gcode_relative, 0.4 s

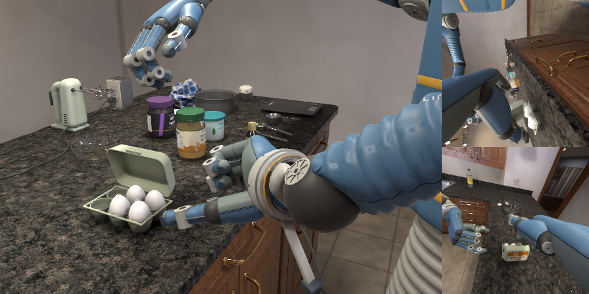R 677 -249 267, -10 27 -96, 94 34 0, 0, tips 107 152 127, 41 130 168, 9 136 178, -24 126 169. L 715 -29 113, 64 -64 -41, 70 71 -1, 81, tips 27 -2 198, 27 -147 200, 10 -70 119, -18 -65 106. Camera 853 554 445, -28 -89 -37, -95 30 -1

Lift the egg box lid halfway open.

M2
